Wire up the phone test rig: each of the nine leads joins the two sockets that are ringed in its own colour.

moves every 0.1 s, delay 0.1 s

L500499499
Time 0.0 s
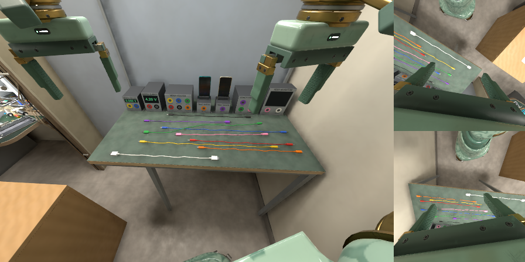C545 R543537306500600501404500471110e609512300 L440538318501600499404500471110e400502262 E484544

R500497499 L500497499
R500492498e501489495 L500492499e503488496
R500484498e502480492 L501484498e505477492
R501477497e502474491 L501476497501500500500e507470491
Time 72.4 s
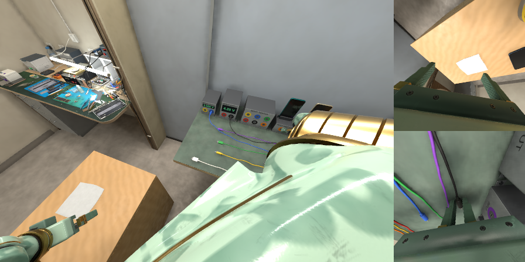C552 R654664351540591493517500599017e605585295 L402632257481591536412500453110e431609174 E460551

hold
hold
hold
R499496500
R498485498501497500500
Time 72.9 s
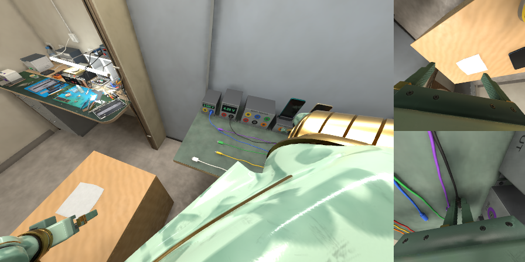C552 R654664351540591493517500599011e605585295 L402632257481591536412500453110e431609174 E460551

R498470496500494500500
R497459493500493500500e519487472
R492454494500490501500e519485472
R485456498499487501500e515486475
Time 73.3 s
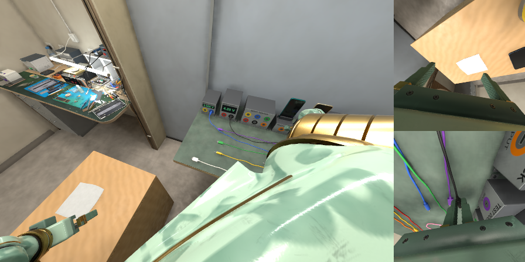C552 R653653349541591496511499599011e610582286 L402632257481591536412500453110e431609173 E460551

R478465504499484500500
R471475509499482500500
R466486513500481500500
R463494515500481500500
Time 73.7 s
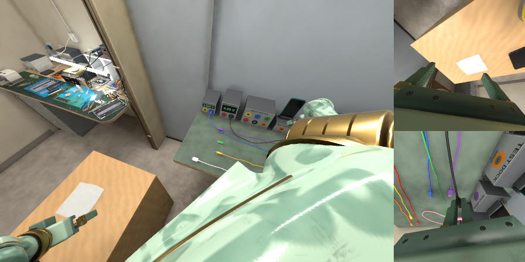C552 R645638351541591505489500599011e614578278 L402631257481591536412500453110e431609173 E460551

R462498516500481500500
R462499517500481500500
R462500517500481501500
R461500517500481501500
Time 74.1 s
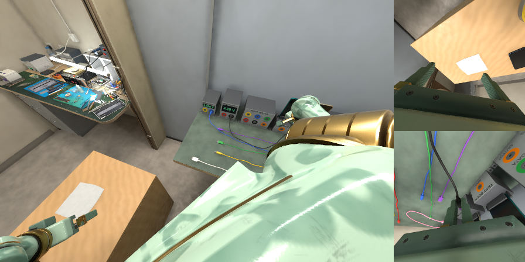C552 R630636358538591516462500593011e614578278 L402631257481591536412500453110e431609173 E460551

R462499516500481500500
R461499516500481500500
R461499517500481500500e499496514
R462499517500482501500e499496515
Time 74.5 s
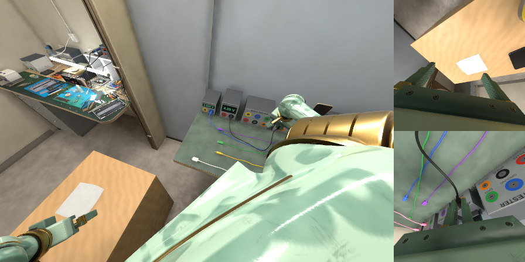C552 R613637365533591525438500578011e613578282 L402631257481591536412500453110e431609173 E460551

R462500516500481501500e498497516
R462501515500481500500
R465506517501481500500
R470517517500482500500
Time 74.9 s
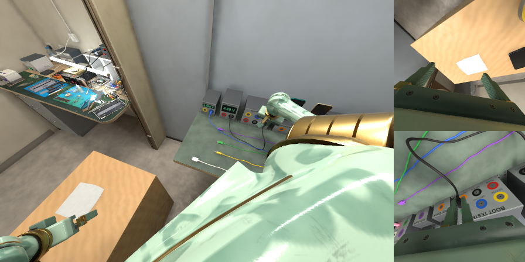C552 R597637372524591533419500559011e613577289 L402631257481591536412500453110e431609173 E460551

R479527515500485501500
R490533512500489501500
R499534509501493500500
R503531509501496500500
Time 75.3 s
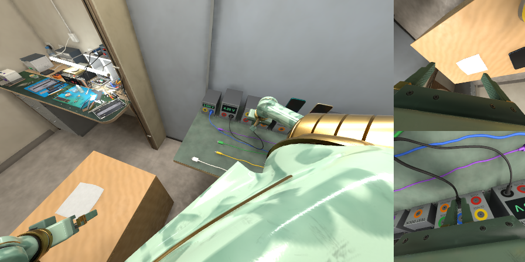C552 R588647378516592537408500540011e609579295 L402631257481592536412500453110e431609173 E460551

R504522508501498500500
R504510507500499500500
R502503504
hold
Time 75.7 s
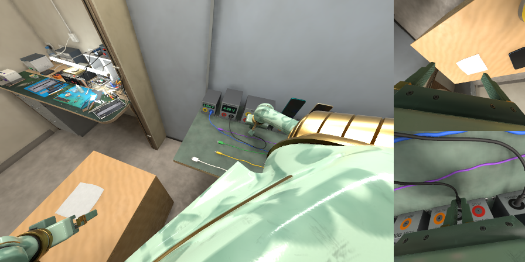C552 R588657382515591538406500535011e605583297 L402631257481591536412500453110e431609173 E460551

hold
hold
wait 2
R502498500
R504497500
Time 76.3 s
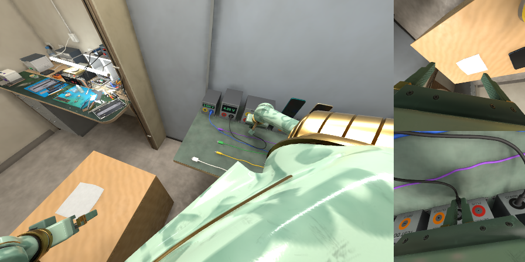C552 R589657382515591538406500535011e605583298 L402631257481591536412500453110e431609173 E460551

R507496500
R508496501
R507497502
R505498503
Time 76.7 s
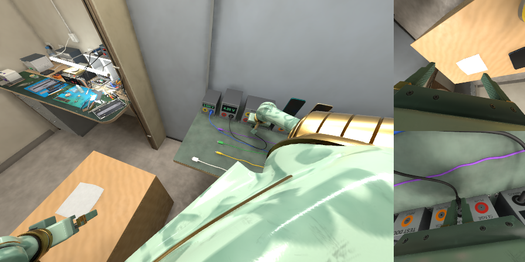C552 R591655382515591538406500535011e606582298 L402631257481591536412500453110e431609173 E460551

R504499504
R503499505
R502499505
R502499505
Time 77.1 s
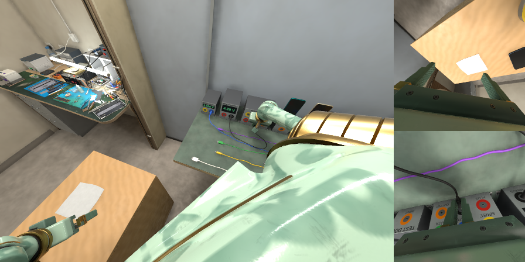C552 R593655384514591538406500535011e606581299 L402631257481591536412500453110e431609173 E460551

hold
hold
hold
R502499504
R503499507
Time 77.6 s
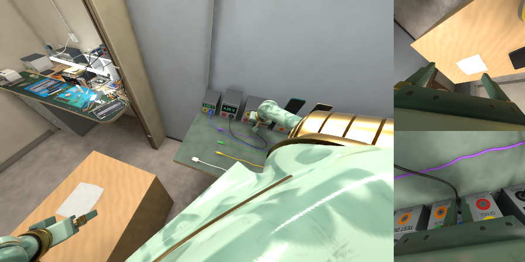C552 R593655385514592538406500535011e606581300 L402631257481591536412500453110e431609173 E460551

R504499509
R505499510
R505500509
hold
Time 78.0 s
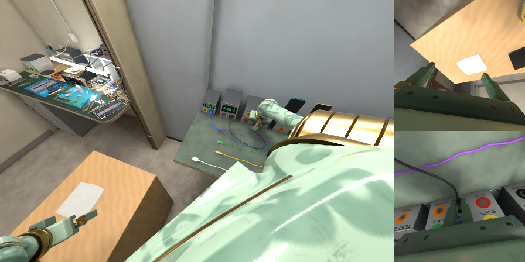C551 R594655387514592537406500535011e605581302 L402632257481591536412500453110e431609174 E460551

hold
hold
R502499502
R501499498
R500499498
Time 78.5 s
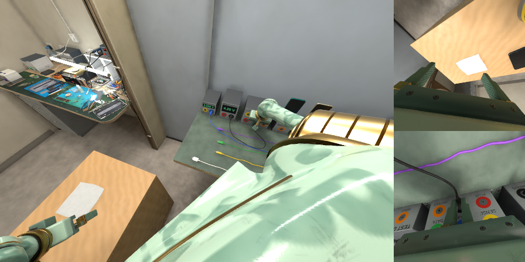C552 R594655387514592537406500535011e605581302 L402632257481591536412500453110e431609174 E460551

hold
hold
R500498498500500500514
hold
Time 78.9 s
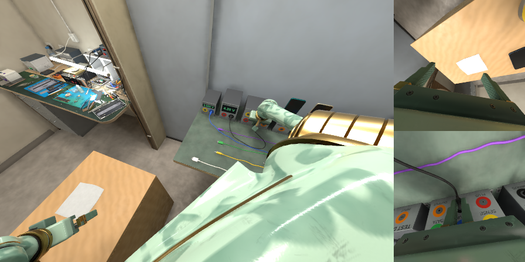C552 R594655387514591538406500535011e605581301 L402631257481592536412500453110e431609173 E460551

hold
hold
R499496498
R498488494
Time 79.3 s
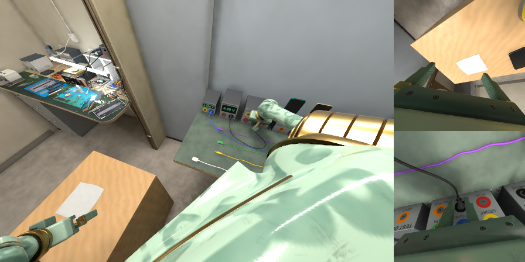C552 R594655387514591538406500535025e605581301 L402631257481591536412500453110e431609173 E460551

R496478488
R493469481
R494468473500502500500
R501471465500507500500
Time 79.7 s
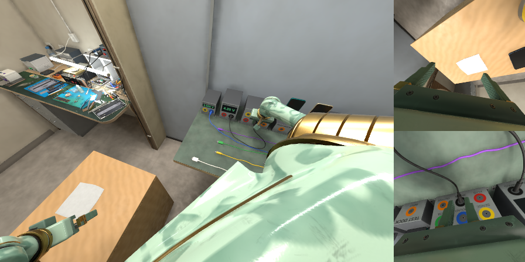C552 R592646382514591538406500535025e610577297 L402631257481591536412500453110e431609173 E460551

R512479463500512501500
R523488468499516501500
R531496473499519500500
R534500475499520500500
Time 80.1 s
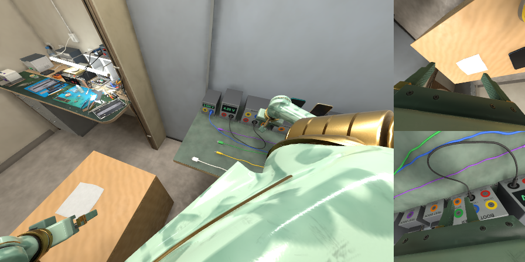C552 R597637368519591536413499549025e615575284 L402631257481591536412500453110e431609174 E460551

R533501476500520500500
R533501476500520500500
R534500477499520500500e502499483
R534500477499520500500e502497484
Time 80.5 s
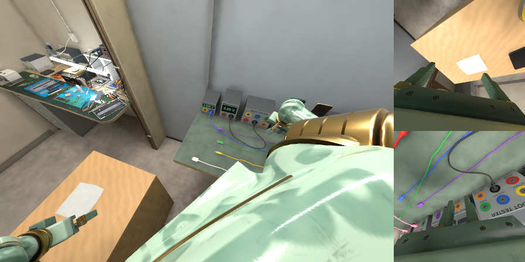C552 R611636358529591529430499572025e616576274 L402631257481591536412500453110e431609173 E460551

R533500477500519499497e497505483
R533500477500519499500e491514482
R533500477500520500500e492513485
R533501476500520500500
